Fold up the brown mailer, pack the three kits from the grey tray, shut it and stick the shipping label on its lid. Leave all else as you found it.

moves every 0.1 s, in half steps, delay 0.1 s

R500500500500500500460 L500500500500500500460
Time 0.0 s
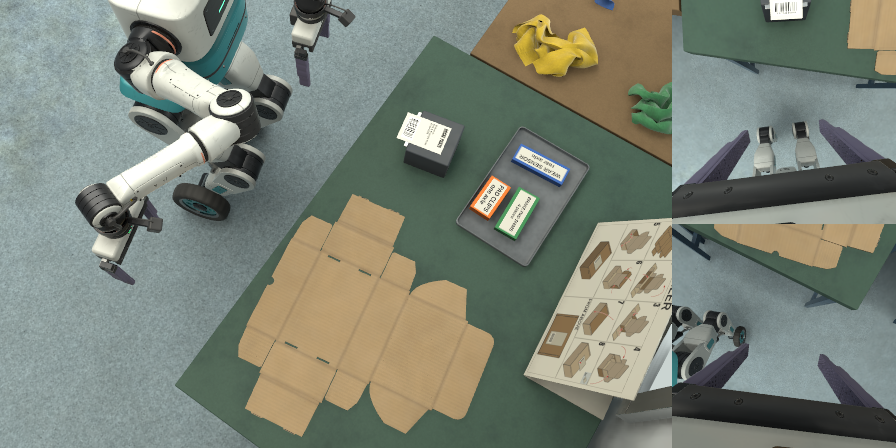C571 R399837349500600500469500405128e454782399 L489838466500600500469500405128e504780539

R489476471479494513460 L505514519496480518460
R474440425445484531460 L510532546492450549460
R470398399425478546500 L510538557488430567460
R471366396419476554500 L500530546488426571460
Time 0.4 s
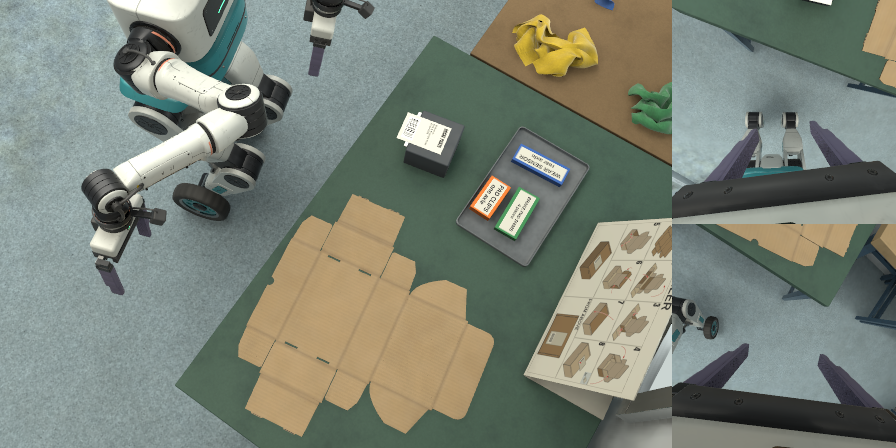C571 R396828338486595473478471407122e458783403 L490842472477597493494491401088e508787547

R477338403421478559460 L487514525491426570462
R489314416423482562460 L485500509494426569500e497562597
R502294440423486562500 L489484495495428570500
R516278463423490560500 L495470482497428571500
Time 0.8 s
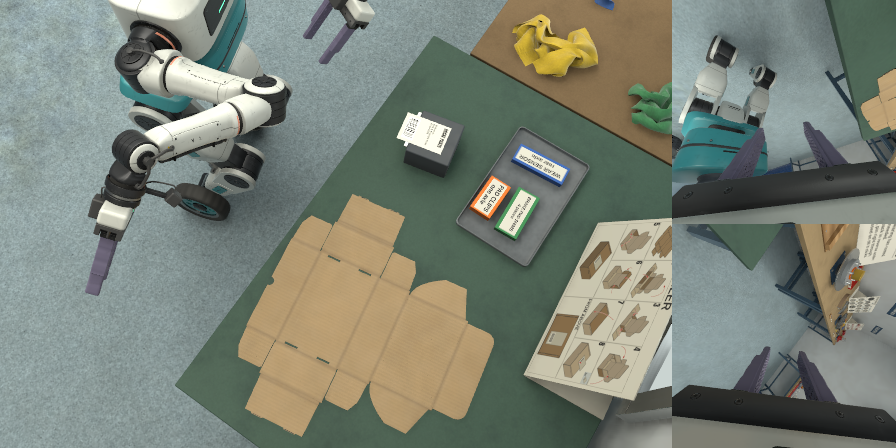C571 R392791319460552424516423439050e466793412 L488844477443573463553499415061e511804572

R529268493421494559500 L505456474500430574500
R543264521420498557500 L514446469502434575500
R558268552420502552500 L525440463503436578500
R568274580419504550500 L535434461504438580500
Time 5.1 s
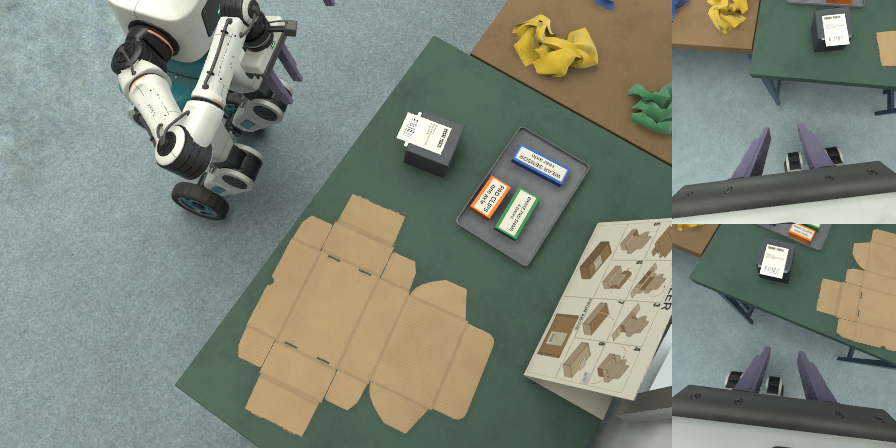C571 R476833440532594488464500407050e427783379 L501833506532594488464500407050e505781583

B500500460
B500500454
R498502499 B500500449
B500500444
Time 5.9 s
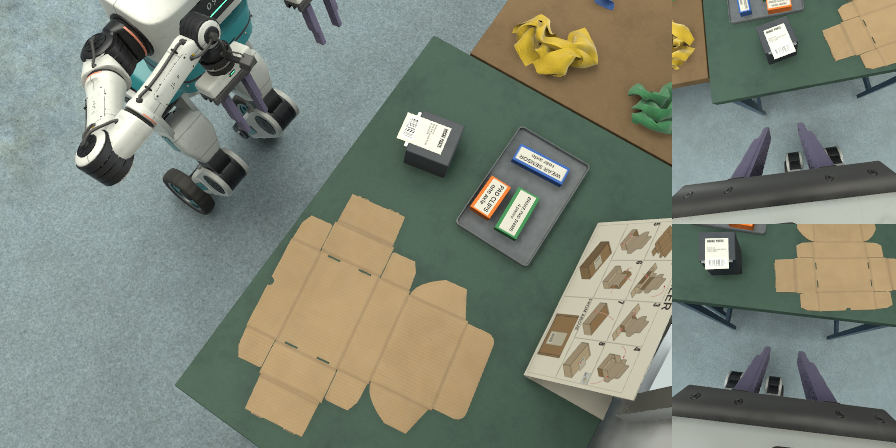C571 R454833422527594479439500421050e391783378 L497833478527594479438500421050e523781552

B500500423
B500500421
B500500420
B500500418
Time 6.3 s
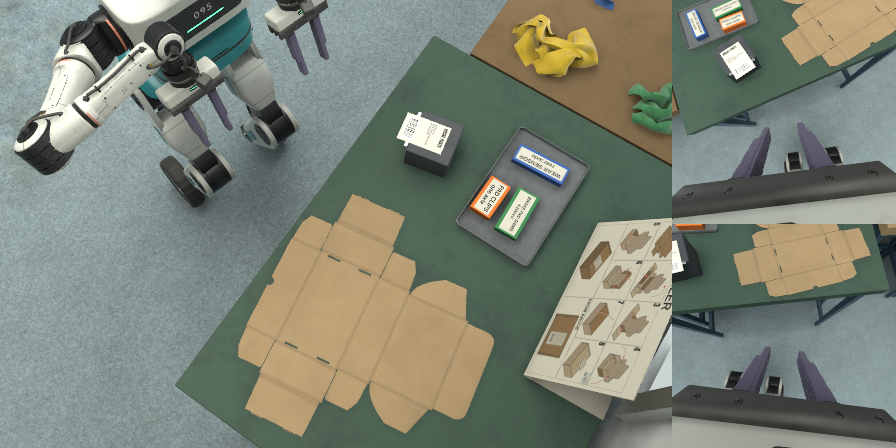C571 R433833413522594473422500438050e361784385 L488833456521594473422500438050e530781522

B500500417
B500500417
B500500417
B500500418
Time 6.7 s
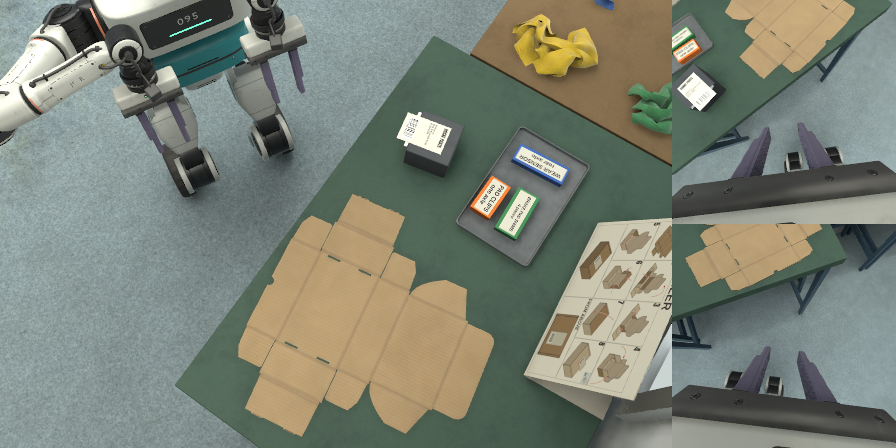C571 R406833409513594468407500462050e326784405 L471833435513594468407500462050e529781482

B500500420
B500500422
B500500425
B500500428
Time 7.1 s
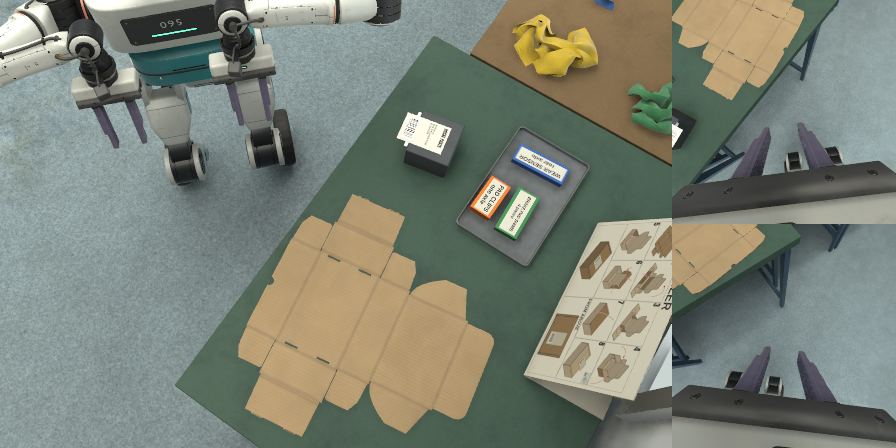C571 R385833411506594466401500483050e308784421 L454833422506594467401500483050e523781459

B500500431
B500500435
B500500440
L502500501 B500500446
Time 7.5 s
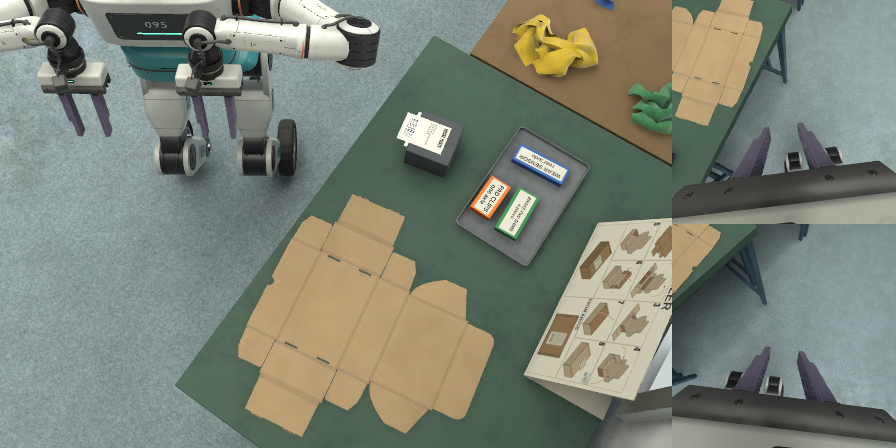C571 R365833417499594466400500505050e293784443 L435833414498594466400500505050e510781435

B500500451
B500500457
B500500462
B500500469
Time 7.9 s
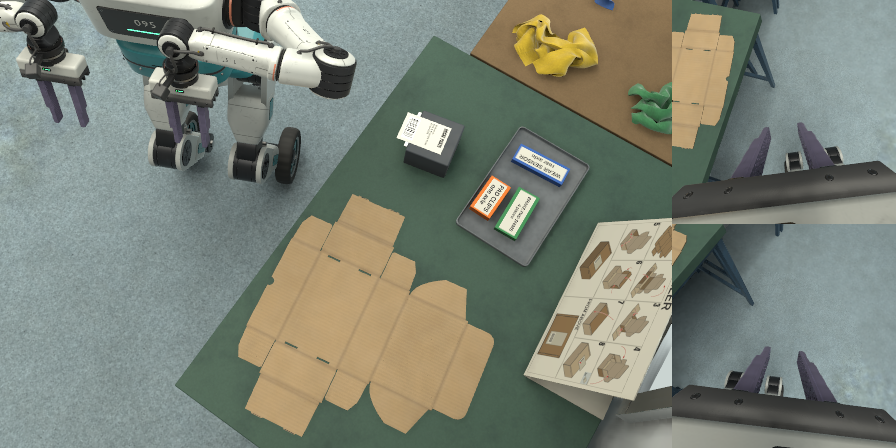C571 R351833425493594466402500521050e283784465 L419833410493594467402500521050e496781417

B500500476
B500500482
R503498499 L503500499 B500500489
hold
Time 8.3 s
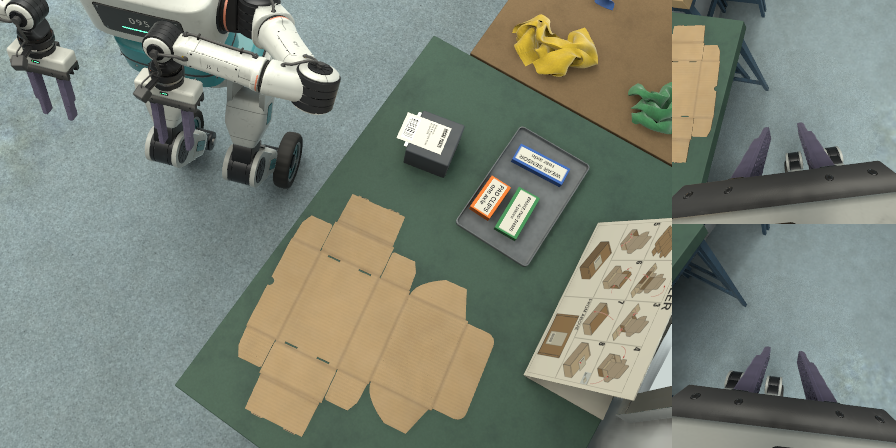C571 R346833428491594467404500528050e281783471 L413833409490594467404500528050e492781413

B503500504
B508500514
R499502497 B514500524
L501500498 B520501533
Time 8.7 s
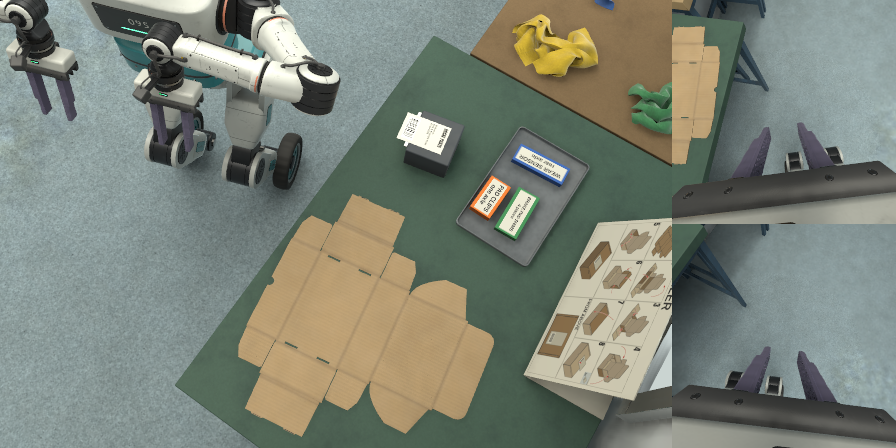C571 R347832427491594467404500527050e282783468 L414833408491594467404500527050e492781412

B525501542
R503500499 L503500499500498500500 B530501550
B534502557
R501500498 B538502563
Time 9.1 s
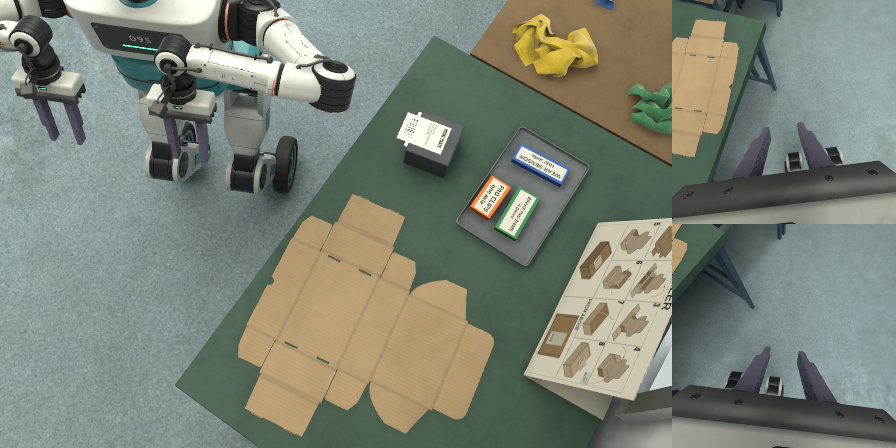C571 R355833409495594466401500514050e285783442 L424832400495594466401500514050e501781414

B541503569
B543503574
R503500499500498500500 B545503577
B546503579
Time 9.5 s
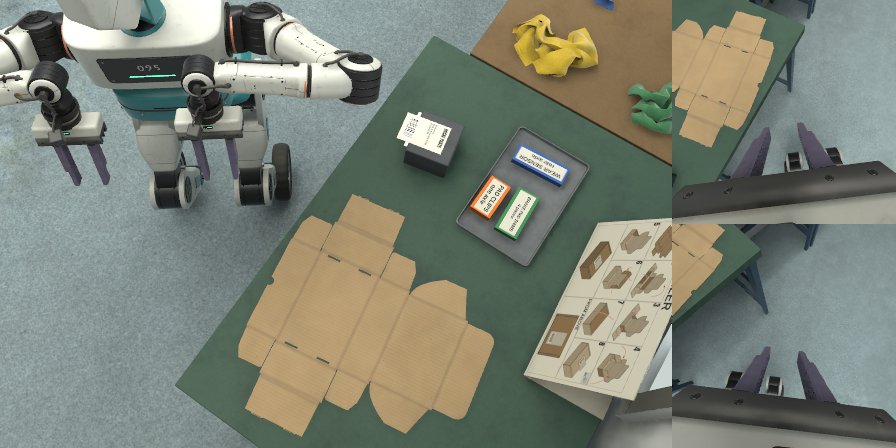C571 R373833383502594466400500494050e298783401 L442832388502594466400500493050e515781418

R500500500 B547504579
B547504579
B546503577
B544503574
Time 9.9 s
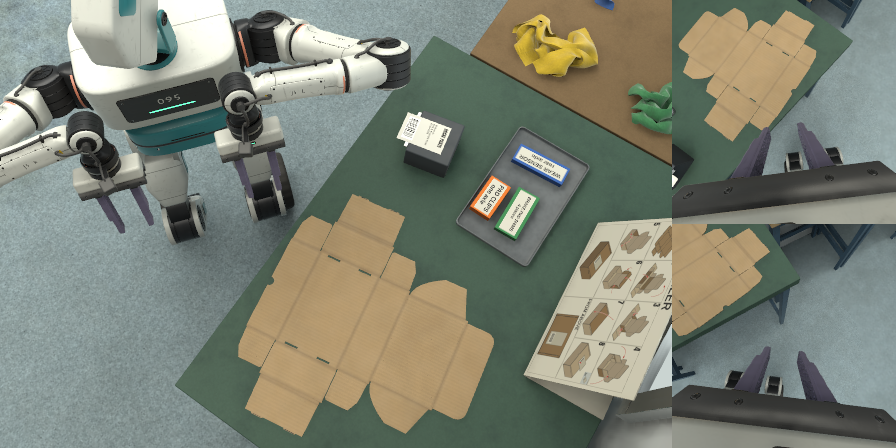C571 R400833359511594468405500469050e322783358 L466833380511594467405500469050e529781427

B541503570
B538502565
B534502559
B530502552
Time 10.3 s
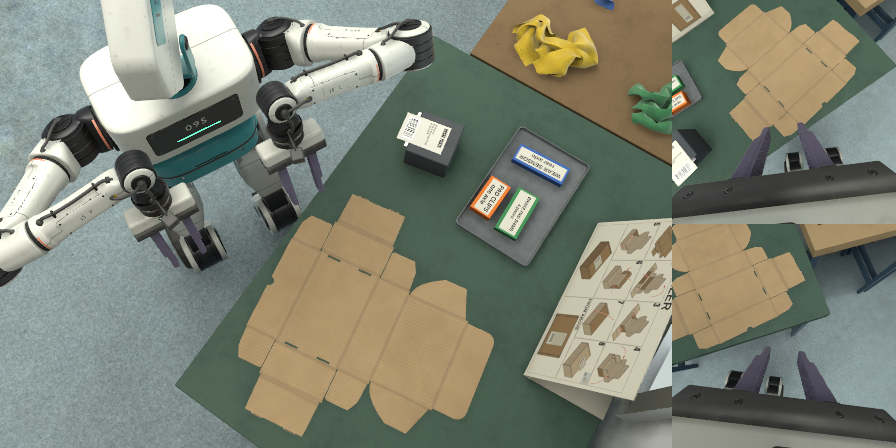C571 R432833342518594471415500447050e360783320 L491833379518594471415500447050e542781440

B526501544
B521500535
L498500499 B516500526
R497500501 B510500517
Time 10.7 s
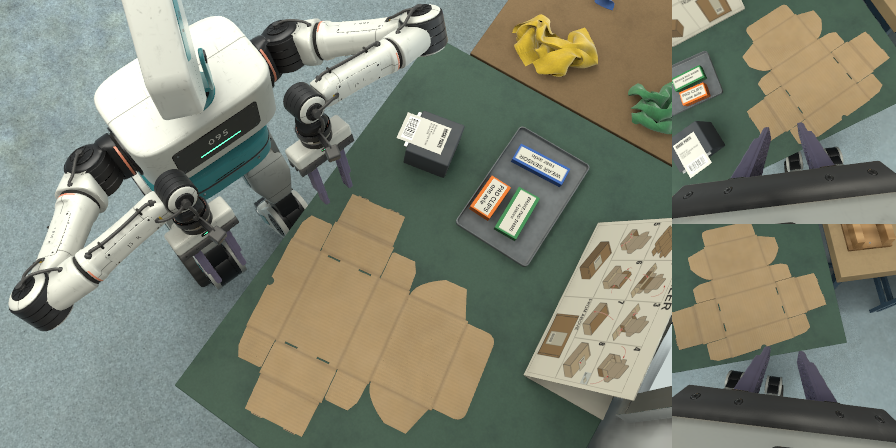C571 R448833336521594473422500437050e376783309 L503833380521594473422500438050e545781446

R497500501500502500500 L498500499
hold
hold
hold
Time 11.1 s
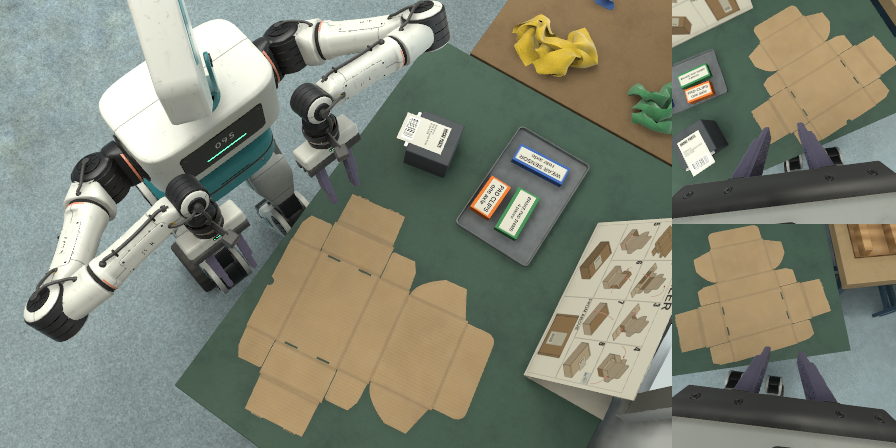C571 R452833335522594474423500436050e381783305 L506833380522594474424500435050e546781447

R501500498
L500500500500502500500
hold
L500500500500500500500
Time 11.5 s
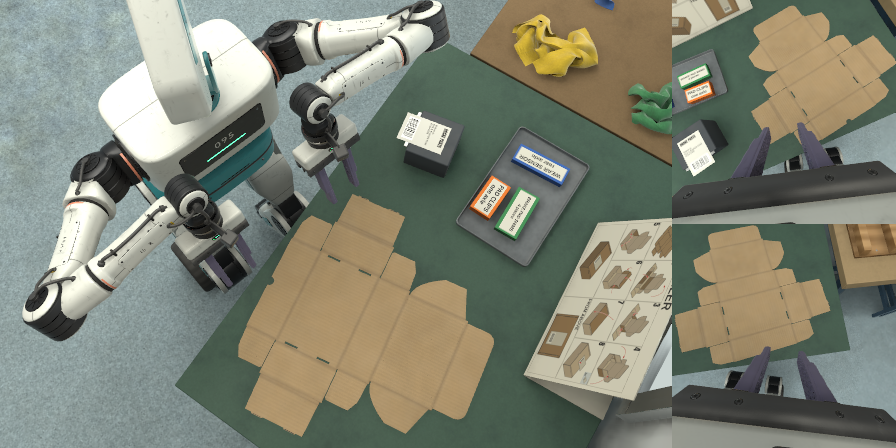C571 R452833335522594474423500436050e381783305 L506833380522594474423500436050e546781447

hold
hold
R523512468501496503460 L518526475504492506460
R546526435502492505460 L534552452507484514460
R554534421504490506460 L542570444511480516460
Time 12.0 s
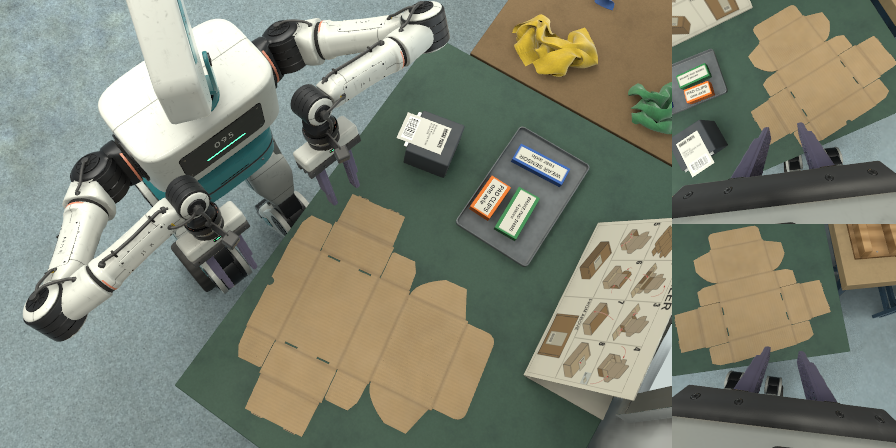C571 R454833333522594474424500435050e381785305 L507834378521595475425499434050e547782446

R553534425502490505500 L536574453509480515460
R552536427500488504462 L528578460509478515473
R553542429502486505500e524524495 L524582465511476516500
R550548430503486508500e528520497 L519588471512474516500
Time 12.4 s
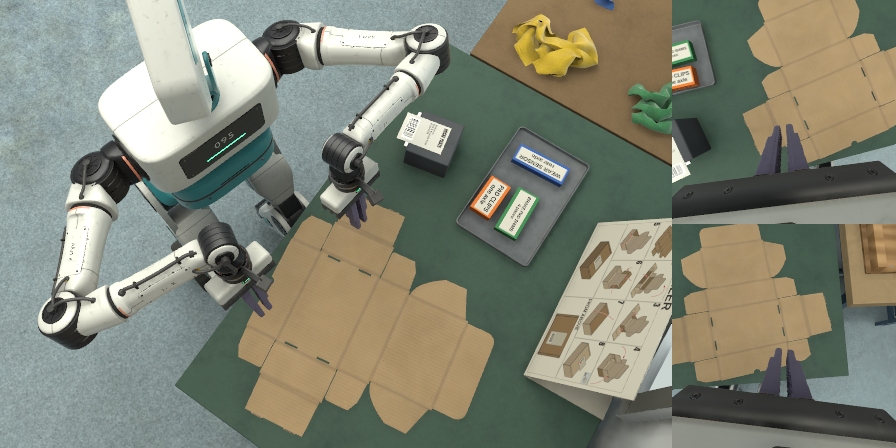C571 R466841316519596479430498429010e385792303 L515851368512598486437497423010e549792439

R549552432503486508500 L516590479513474515500
R547558438504484506500 L511590485512478512500e498536475
R543564442504480506500 L507588490509482510500
R538570449505478509500 L502576495504490506500
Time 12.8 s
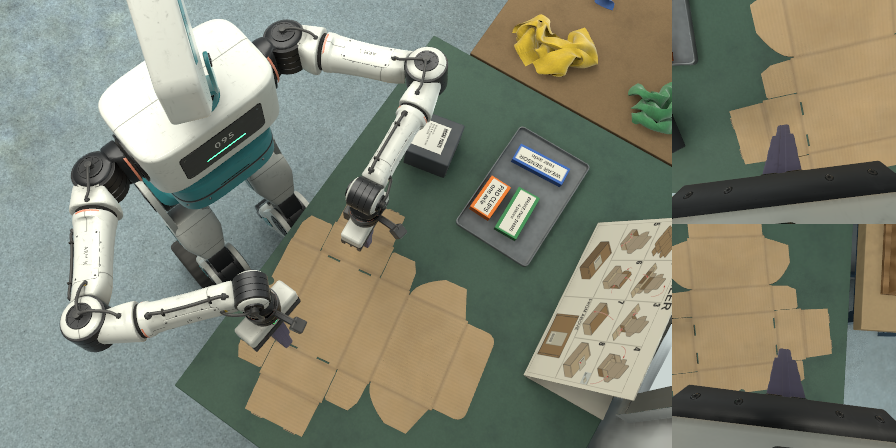C571 R476853301514598484438496422000e393798302 L518871363502600498453499412000e548801432

R533578455507478510500 L501562498
R525586467507478510500e539534506 L500542500
R519588478506480507500 L500526500
R511578490 L500512500
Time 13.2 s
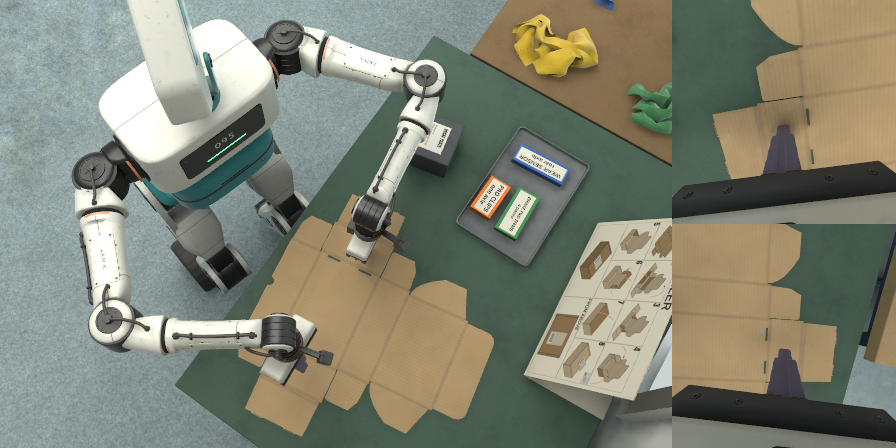C571 R483872291508599492454497411000e404808304 L519884362500600500457500410000e548808430

R504566495500496500500 L500514500
R503544497
R503528499
hold
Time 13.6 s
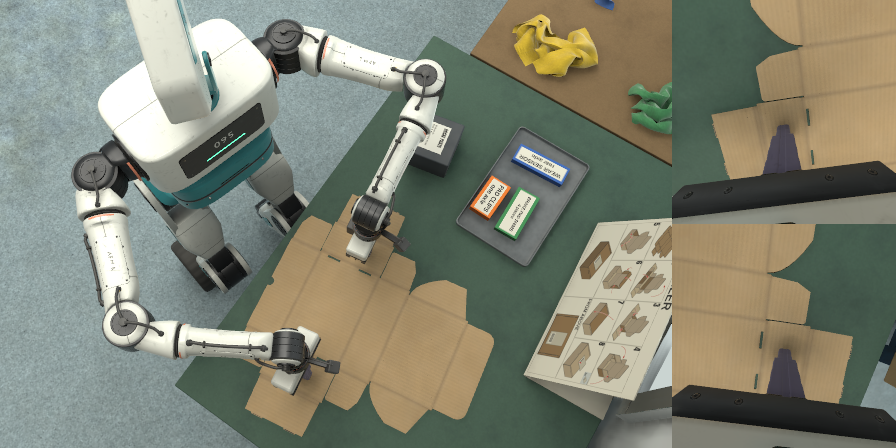C571 R484884290508599493457497410000e405813304 L519884362500600500457500410000e548808430

hold
R492514508500508500500 L510516498502506501500
R484516517500516500500 L524516495502516501500
R470518533502526501500 L544518489501526498500
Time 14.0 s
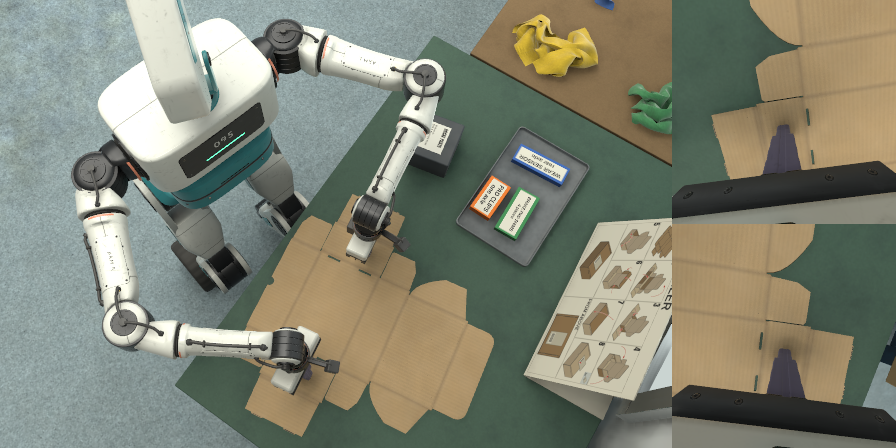C571 R484884290509599492455497411000e404813304 L519884362500600500455500411000e548808430

R460518546503534503500e468498493 L558518482500534500500
R457518558505538504500e470494493 L560518478500538500500
R462518557503536503500e474500495 L555518478500538500500
R468518547503530503500 L541518481500530500500
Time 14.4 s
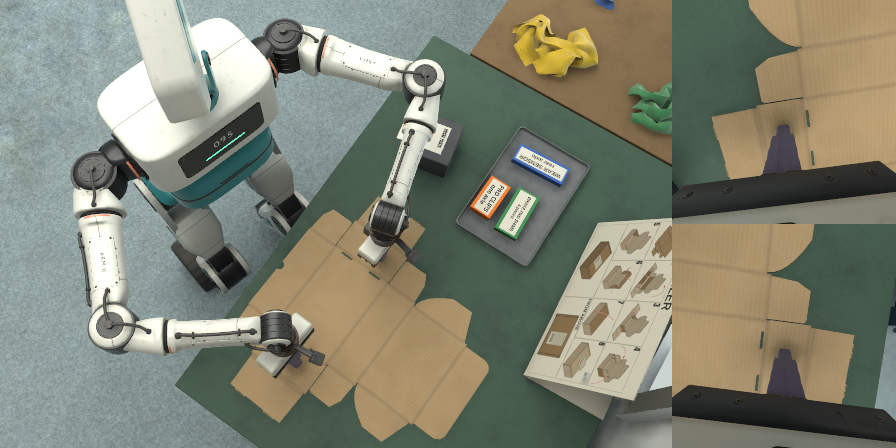C571 R477884298507599490435497424000e398812302 L529884359500600500436500423000e548808430

R476516535505520504500 L531516485501520498500
R485512524505510504500 L519510491501510498500
R492502508505504504500 L516502494
R503486473512500507500 L538486488
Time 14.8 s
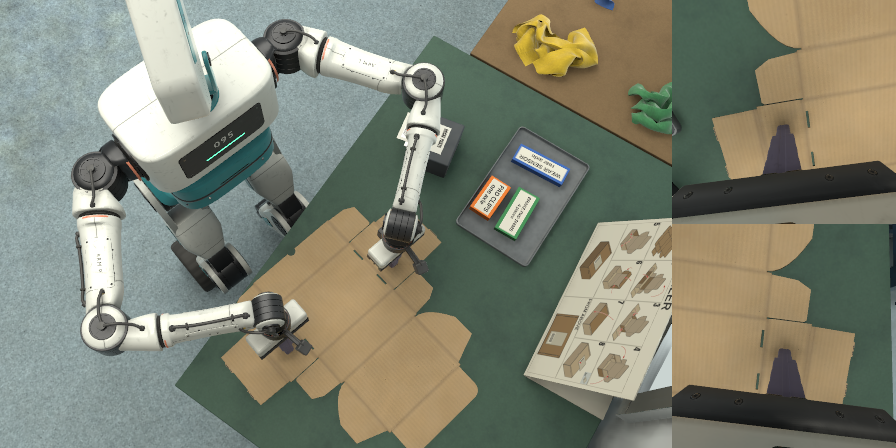C571 R473884305506599490424498435000e395812302 L535884355500600500424500435000e548809429

R515470437518500510500 L563468480
R524472416515500506500 L576470472
R522486409507500503500 L580484472e489494471
R521494417 L572494475e487494470
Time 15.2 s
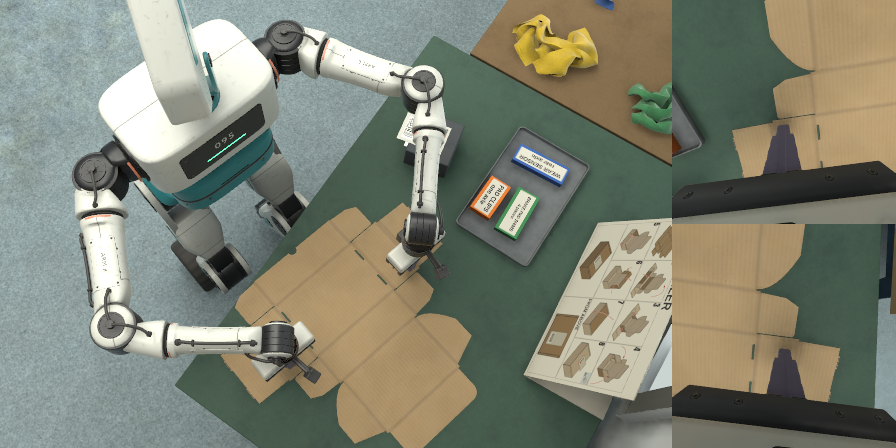C571 R476880294501600499424500435000e401811303 L546880352500600500424500435000e547808426

R516498433 L557498479
R509500460 L533498488
L511498496
hold
